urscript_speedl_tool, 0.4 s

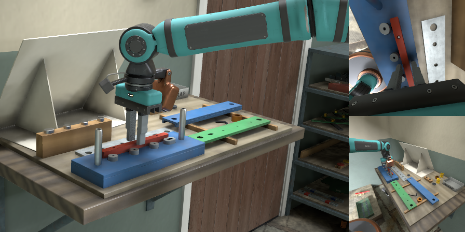R -61 425 1199, 0 100 -1, -73 0 68, 24. Base. Camera 493, 2 29 96, 100 -7 0

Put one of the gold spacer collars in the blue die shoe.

speedl(in_tool([-0.150, 0.053, -0.077, 0.00, -0.01, 0.22]), a=5)
rq_move(200)
set_base([0.000, 0.000, 0.000])
